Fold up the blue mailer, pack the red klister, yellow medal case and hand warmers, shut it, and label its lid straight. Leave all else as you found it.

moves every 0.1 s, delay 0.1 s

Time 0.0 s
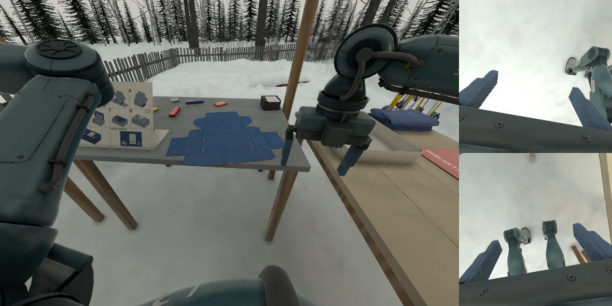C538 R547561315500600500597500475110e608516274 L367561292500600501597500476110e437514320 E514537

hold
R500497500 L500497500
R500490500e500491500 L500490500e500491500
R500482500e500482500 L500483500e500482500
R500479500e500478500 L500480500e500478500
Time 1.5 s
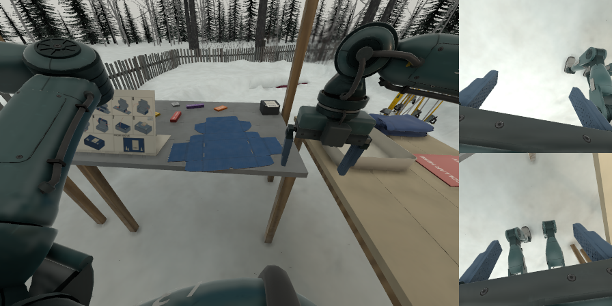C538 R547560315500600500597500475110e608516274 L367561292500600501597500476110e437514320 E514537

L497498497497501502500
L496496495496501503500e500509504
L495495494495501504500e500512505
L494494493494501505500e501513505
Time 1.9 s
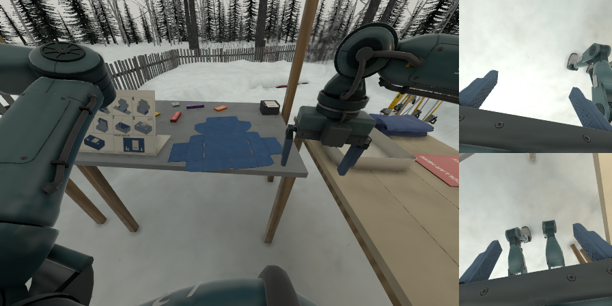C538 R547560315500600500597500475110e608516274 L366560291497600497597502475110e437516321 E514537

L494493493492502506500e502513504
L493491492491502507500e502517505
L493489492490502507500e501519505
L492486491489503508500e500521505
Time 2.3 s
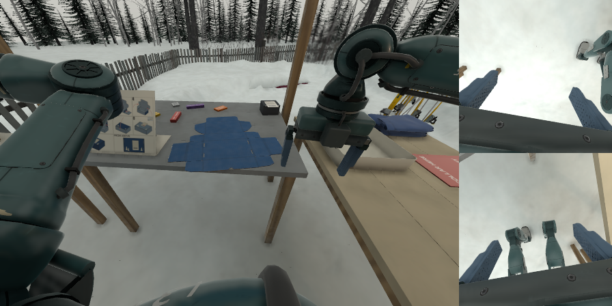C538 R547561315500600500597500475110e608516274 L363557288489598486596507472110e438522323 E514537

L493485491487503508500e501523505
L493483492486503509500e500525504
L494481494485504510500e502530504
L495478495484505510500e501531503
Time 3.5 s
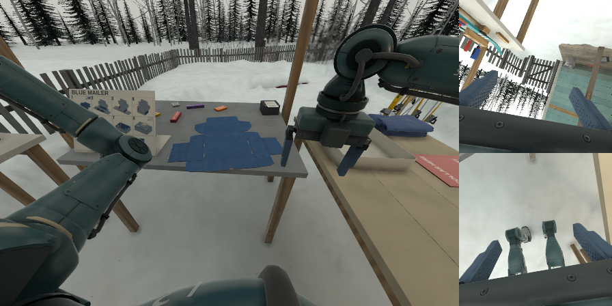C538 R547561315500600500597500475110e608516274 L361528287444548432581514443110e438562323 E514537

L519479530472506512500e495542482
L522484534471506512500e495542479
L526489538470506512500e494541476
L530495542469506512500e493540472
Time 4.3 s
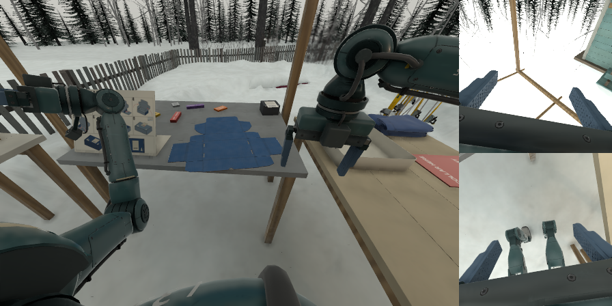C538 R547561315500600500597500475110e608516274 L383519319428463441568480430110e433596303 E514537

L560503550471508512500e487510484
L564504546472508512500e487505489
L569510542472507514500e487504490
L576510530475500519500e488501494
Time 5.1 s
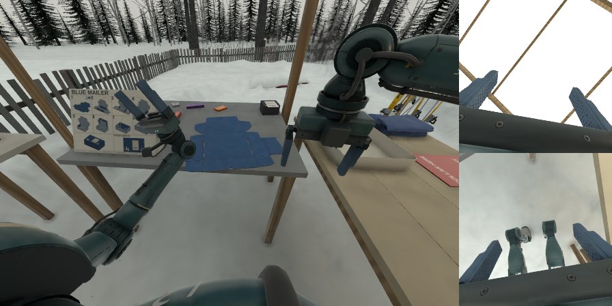C538 R547561315500600500597500475110e608516274 L444524345464408486586473457110e425601294 E514537

L570499454526471519500e500482520
L564507455531473516500e502481520
L558517459533476513500e502481519
L554526463536478511500e501480518
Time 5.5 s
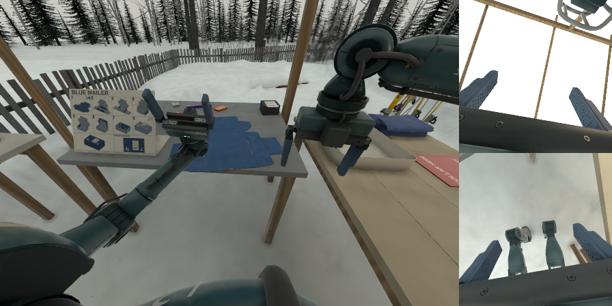C538 R547561315500600500597500475110e608516274 L475525327505414449600509495110e425595302 E514537

L549534468538480510500e501480518
L543541475539483508500e501480516
L536546483539486507500e501479515
L529549491539489506500e500479514
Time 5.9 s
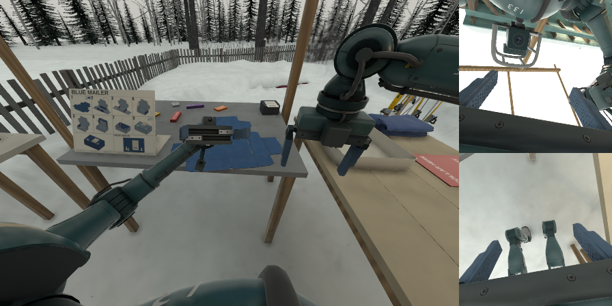C538 R547561315500600500597500475110e608516274 L496539314535452420594516531110e426587309 E514537

L523553499539492507500e500479514
L515553506538495507500e500480512
L509552513537497507500e500480511
L503550519536500507500e500481510
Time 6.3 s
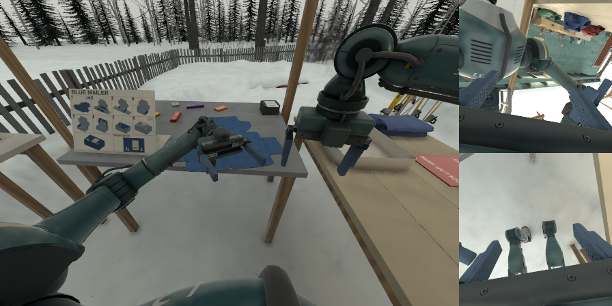C538 R547561315500600500597500475110e608516274 L506561313547504412588503547110e427579314 E514537

L496546524534502508500e500482509
L491543529533503509500e500482508
L487537532531505509500
L483532535529506510500
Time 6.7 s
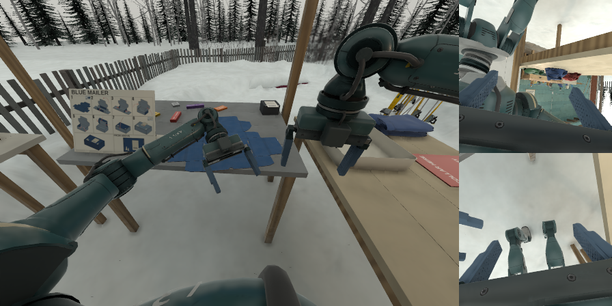C538 R547561315500600500597500475110e608516274 L505581322542551425590490543110e427572318 E514537

L481527536528507510500
L484522534527510509500
L494516529526515506500e507480508
L508510520523520502500e512478509
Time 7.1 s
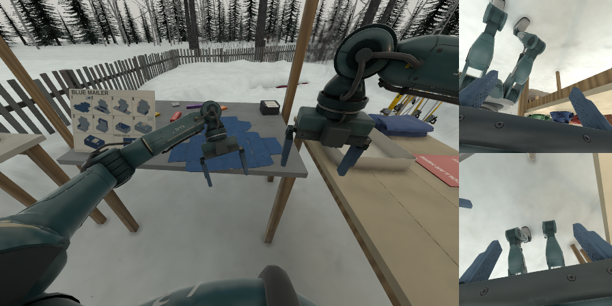C538 R547561315500600500597500475110e608516274 L498593337525582449595488527110e427565320 E514537

L516506512520523499500e513479508
L517505508517523499500e512481506
L515505508516521499500e511483505
L513504508514520500500e511485504
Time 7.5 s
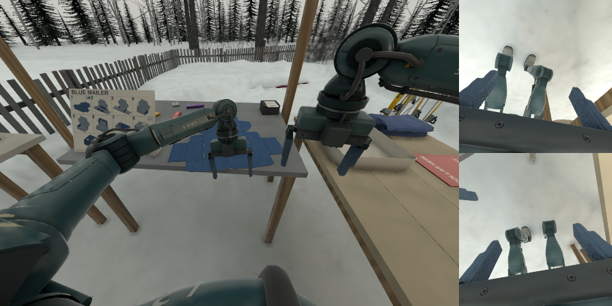C538 R547561315500600500597500475110e608516274 L502597344511595470599486493110e432556324 E514537

L511503507512519500500e508484503
L509502508511517501500e509484503
L507502508510515501500e507487502
L506502506509513501500e507490502
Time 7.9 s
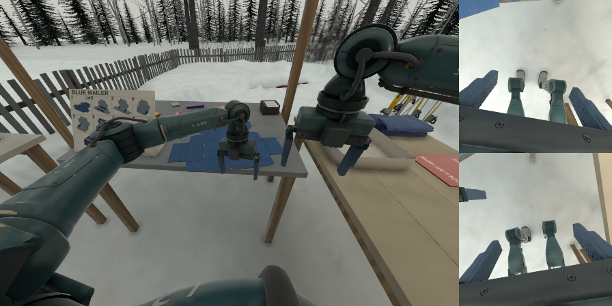C538 R547561315500600500597500475110e608516274 L507598347505599486592491463110e437550325 E514537

L505501505508512501500e504491501
L504500504506510501500e505494501
L503500504504508501500e505493501
L502501503503505501500
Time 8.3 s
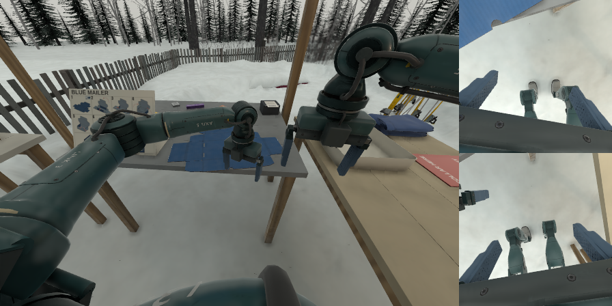C538 R547560315500600500597500475110e608516274 L509599350501600497584497446110e439546326 E514537

L501500502502503501500
L500500501
hold
hold
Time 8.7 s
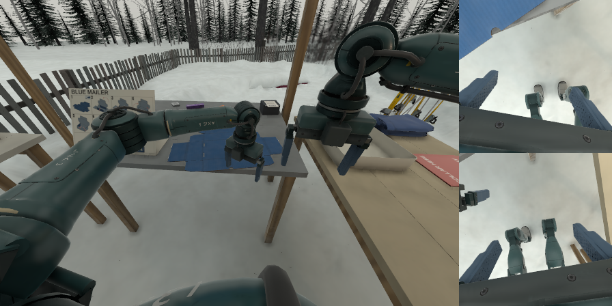C538 R547560315500600500597500475110e608516274 L510599350500600500581500442110e440544326 E514537

hold
B503499502
B511497507
B521494515
B532490522
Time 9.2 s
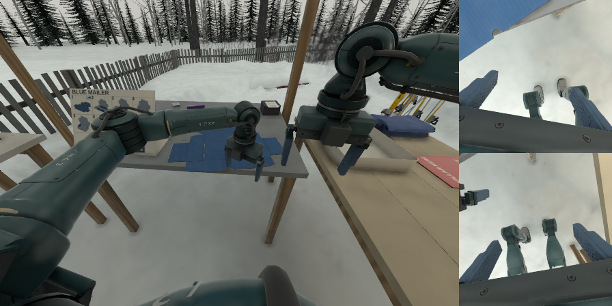C537 R547560315500600500597500475110e608516274 L510598351500600500581500442110e440544326 E514537

B542487529
L500500501500500500500 B550486534
B557485539
B562483543
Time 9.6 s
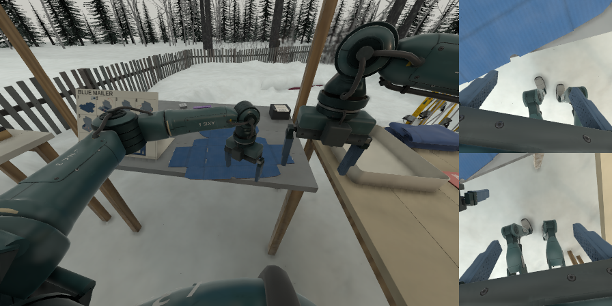C538 R547560315500600500597500475110e608516274 L509598351500600500581500442110e440544326 E514537

B565482545
B566482545
B565482545
L500501500 B562483543
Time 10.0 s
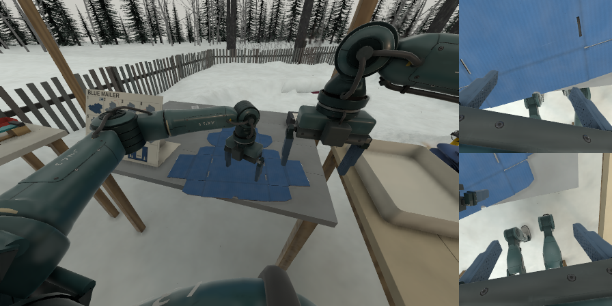C538 R547560315500600500597500475110e608516274 L509598351500600500581500442110e440544326 E514537

B557485539
B552486535
B544488530
B534490524
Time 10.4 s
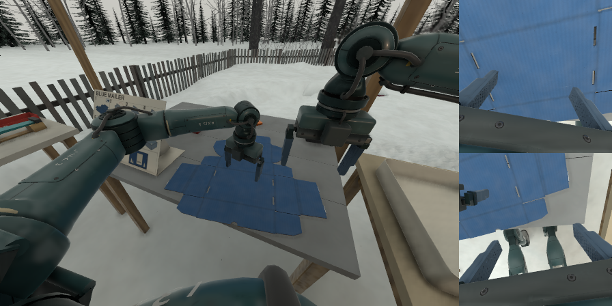C538 R547560315500600500597500475110e608516273 L509599350500600500581500442110e440544326 E514537

B523493517
B513496510
hold
hold
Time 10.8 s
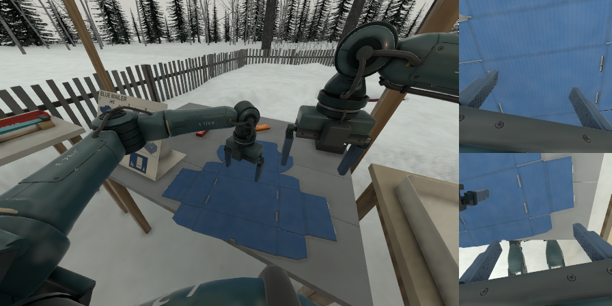C538 R547560315500600500597500475110e608516273 L509599350500600500581500442110e440544326 E514537

hold
hold
hold
hold
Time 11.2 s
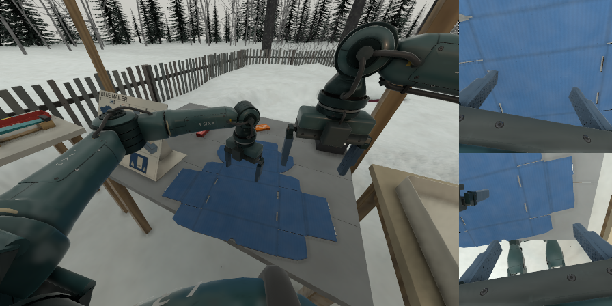C538 R547560315500600500597500475110e608516274 L510599350500600500581500442110e440544326 E514537

hold
R510509508500500500460 L499517498500500500490
R521519516500500500460 L498533497
R526524520500500500460 L498537497
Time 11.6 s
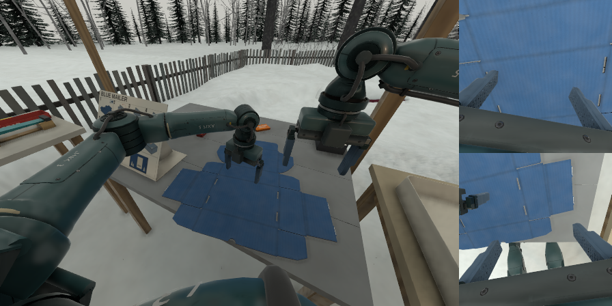C538 R550562317500600500597500475105e609517274 L509603350500600500581500442105e440545326 E514537

R525523520500500500460 L499531498
R525522519500500500460 L500524498
R525523519500500500460 L500518499
R526523519501500500460 L500510500
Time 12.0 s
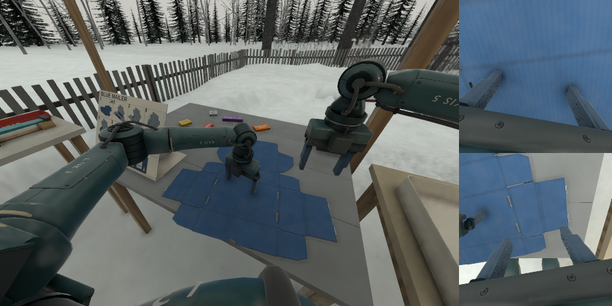C538 R560572326500600499597500475069e612524273 L509616349500600500581500442100e439552325 E514537

R525522519501499500460 L501505501
R525523520500499499460 L508505501
R525523520500500500460 L516505501
R525523520500500500463 L522505501500499500500
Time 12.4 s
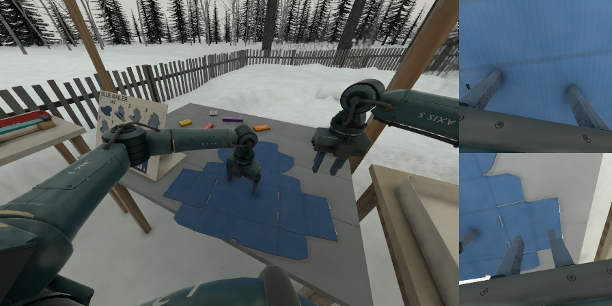C538 R571582334500600500597500476033e614529273 L511616350500600500581500442100e441552326 E514537

R526523520 L523505500
R525523520 L523505500
R525523520 L523505501501499499500
R525523520 L523505501
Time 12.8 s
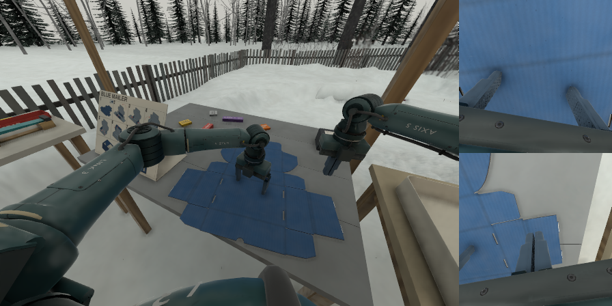C538 R582592342500600499597500476000e613535274 L519616350500600499582500443100e449553326 E514537

R524521519 L521505501
R515514511 L514505500
R506505505e498498502
L502505500
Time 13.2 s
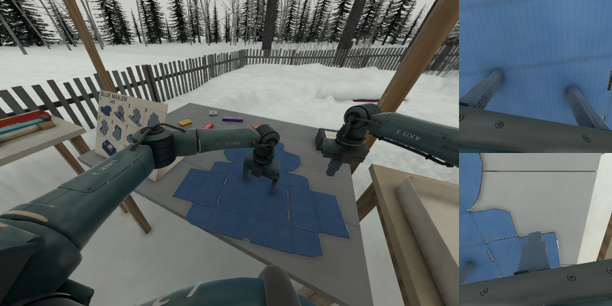C538 R590599348500600499597500476000e611539277 L526616350500600500582500443100e457553325 E514537

hold
R500501500 L503505500
L508505499
L514505498
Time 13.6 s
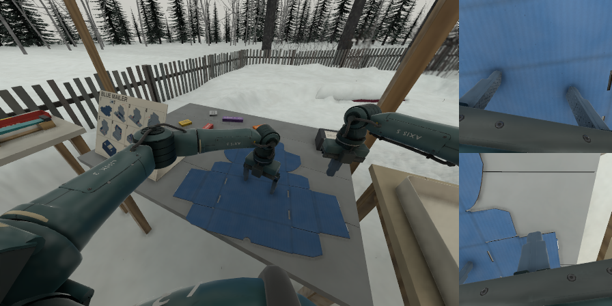C538 R590599348500600500597500476000e611538277 L526616351500600500582500443100e457553325 E514537

L517505498
L518505498
L518505498
L517505498
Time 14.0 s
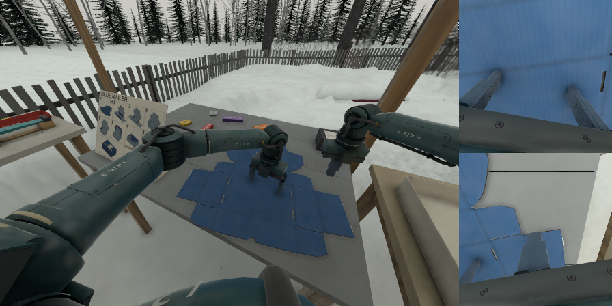C538 R590599348500600500597500476000e611538277 L533616350500600500582500443100e463553324 E514537

L511505498
hold
L502505499
hold
L503505499
L505505498
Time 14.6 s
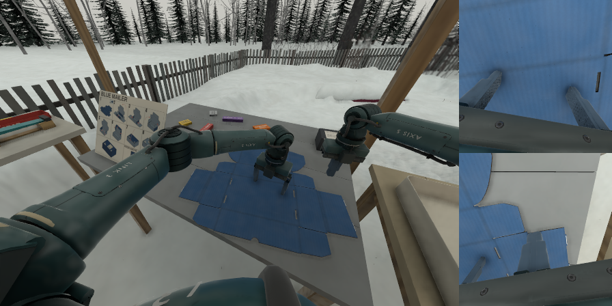C538 R590599348500600500597500476000e611538277 L536616350500600500582500443100e467553323 E514537

L508505497
L510505497
L510504497
L505497498
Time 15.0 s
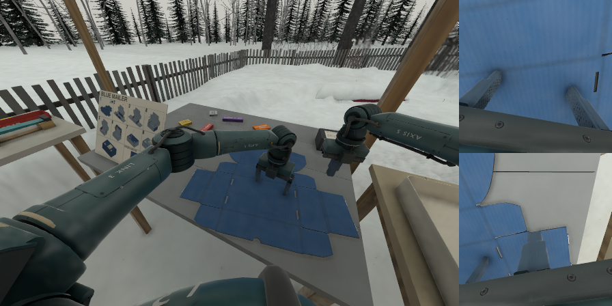C538 R590599348500600500597500476000e611538277 L538616349500600500582500443100e469553322 E514537

L496490499500500500500
L478488503
L464492504
L467502504
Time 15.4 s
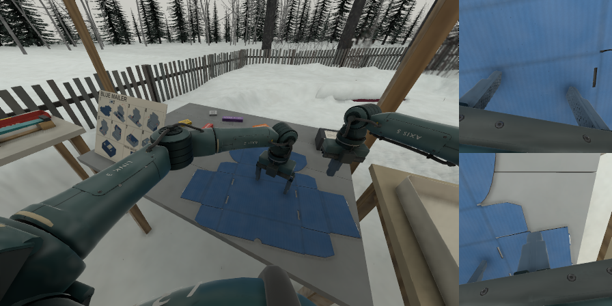C538 R590599348500600500597500476000e611538277 L535613349500600500582500443100e466551323 E514537

L481511502
L493518500
L498519500
L500514500
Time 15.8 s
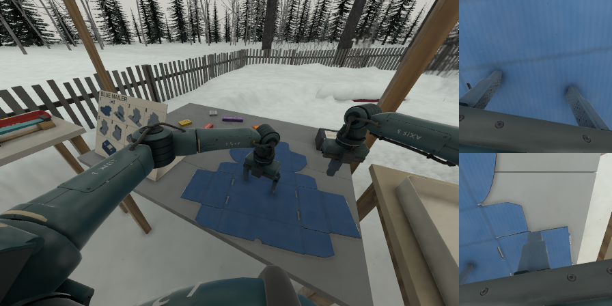C538 R590599348500600500597500476000e611538277 L526616350500600500582500443100e456553325 E514537

hold
hold
hold
R501516507
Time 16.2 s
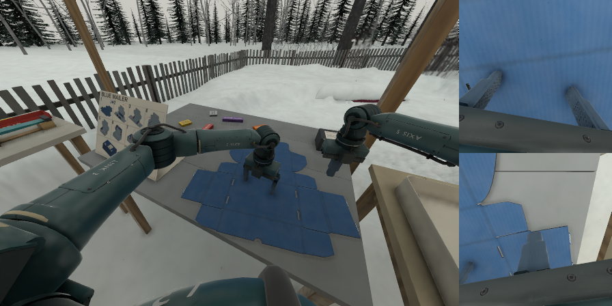C537 R590599348500600500597500476000e611538277 L526616350500600500582500443100e457553325 E514537

R502531512
R502537512
R501532510
R499526507
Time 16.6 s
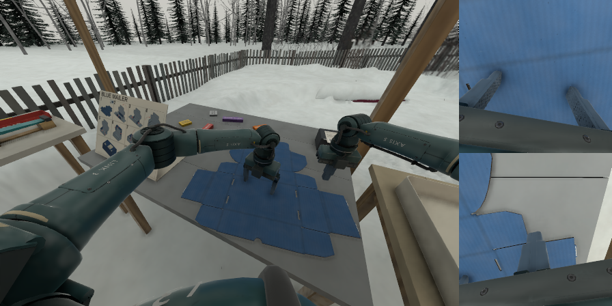C537 R590609351500600500597500476000e608543280 L526616350500600500582500443100e457553325 E514537

R498520504
R495512503
R492505503
hold
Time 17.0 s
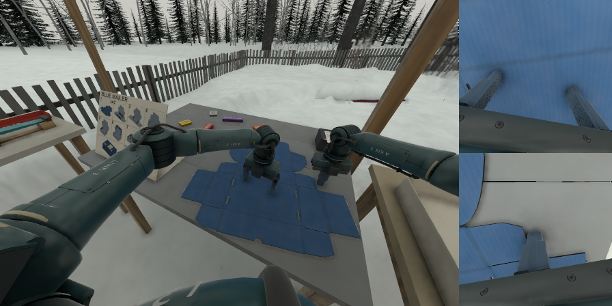C537 R589617353500600500597500475000e606547282 L526616350500600500582500443100e457553325 E514537

R495503501500499502500
R496502501501499508500
R496501501503500515500
R496500501504500519500
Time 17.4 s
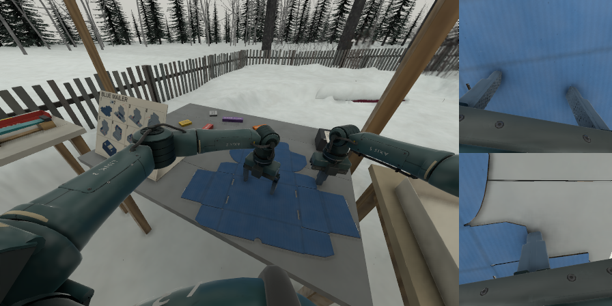C537 R588616354497600501597503476000e606548282 L526616350500600500582500443100e457553325 E514537

R496499501505500519500
R496497502505500518500
R495495502504499517500
R493489502502499511500
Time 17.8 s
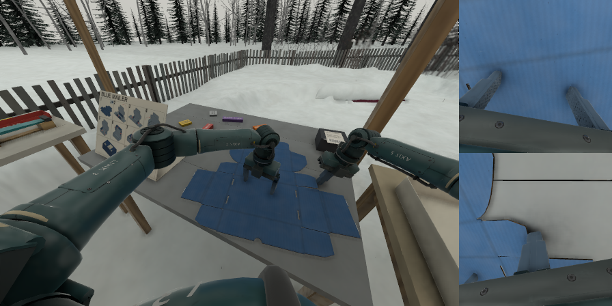C537 R588616353472596508593529477000e612552276 L526616350500600500582500443100e457553325 E514537

R491482503
R486480504500500502500
R481482505
R471488508
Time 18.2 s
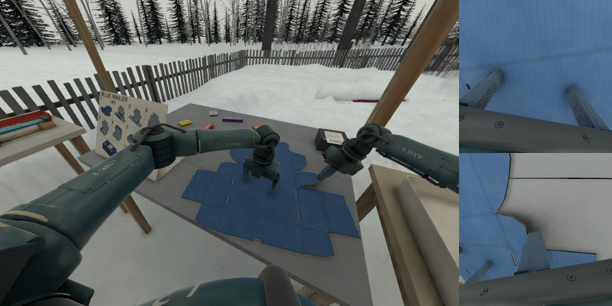C537 R586609354464593509590538477000e613551275 L526616350500600500582500443100e457553325 E514537

R464494510
R461496511
R463499511
R465508510
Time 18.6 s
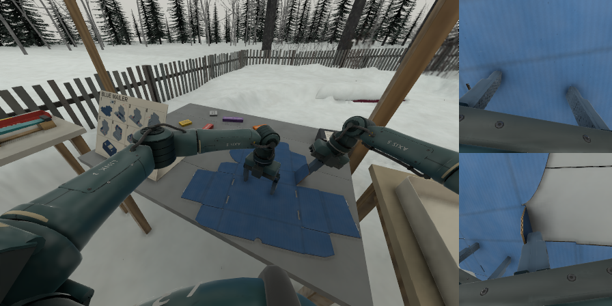C537 R573605357463592509589539478000e609549279 L526616350500600500582500443100e457553325 E514537

R468518509499500499500
R475524507498500494500
R482525506497500490500e476500516
R490516504498500493500
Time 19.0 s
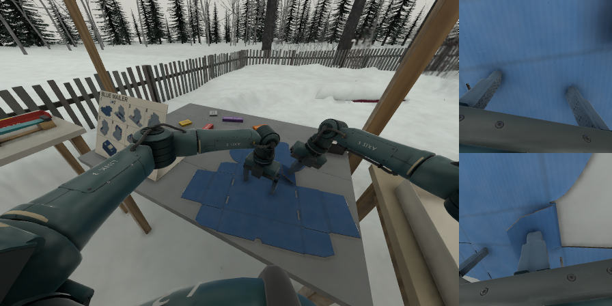C537 R559610361466594508591535477000e600551286 L526616350500600500582500443100e457553325 E514537

R498503502
R508483498500500500500
R517465493
R520458484
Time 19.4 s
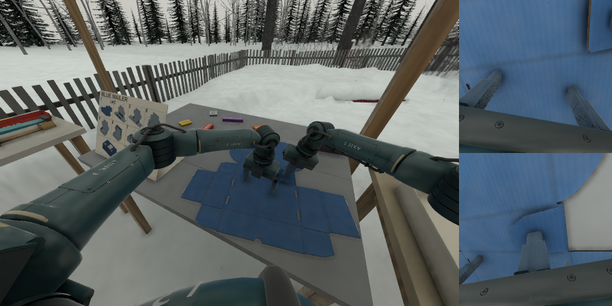C537 R558611361472596507593528477000e598549287 L526616350500600500582500443100e457553325 E514537

R516464475
R509474465
R501485459
R492495454
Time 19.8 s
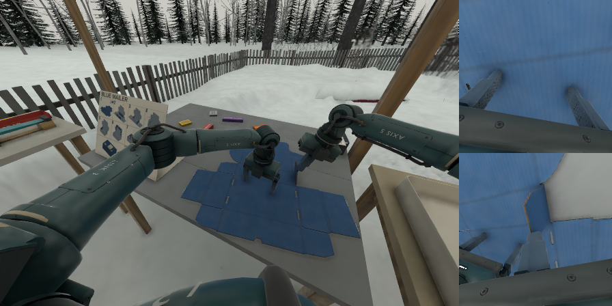C537 R564595350472596507593529477000e610542279 L526616350500600500582500443100e457553325 E514537

R486503452e522495474
R483507451
R482507451
R480508453499500499500
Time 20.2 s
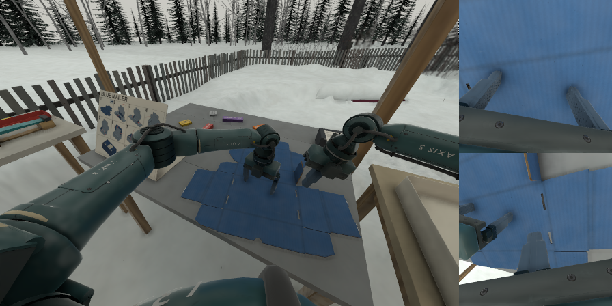C537 R559594330473596508593528477000e620539267 L526616350500600500582500443100e457553325 E514537

R477509456498500497500
R472511460497499495500
R468512465497499492500
R464514468496500490500e476492532
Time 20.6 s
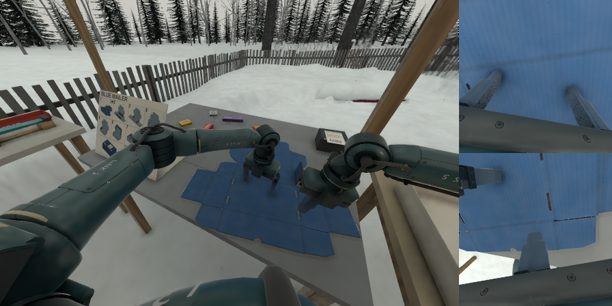C537 R549597310477597506594524477000e622539264 L526616350500600500582500443100e457553325 E514537

R462514470496500488500e466491540
R460515471496500487500
R463514473497500488500
R478508485498500493500
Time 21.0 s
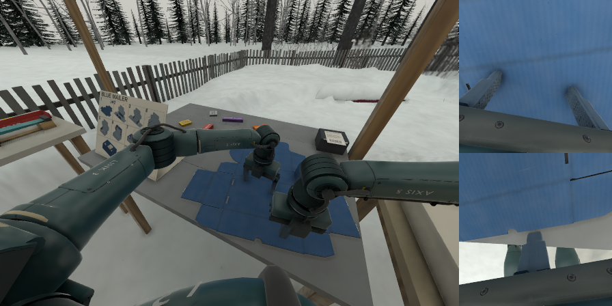C537 R533603297494600501597506476000e608537280 L526616350500600500582500443100e457553325 E514537

R492504494
hold
hold
hold
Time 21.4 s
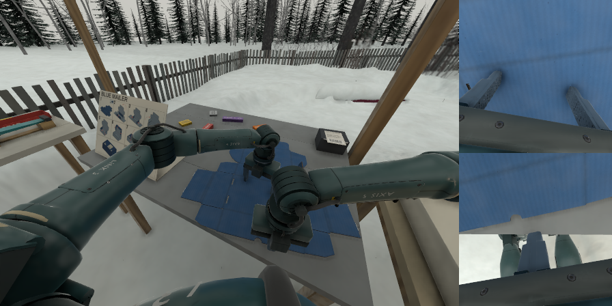C537 R527605292501600500597499476000e600537286 L526616350500600500582500443100e457553325 E514537

hold
R501501503
hold
hold
hold
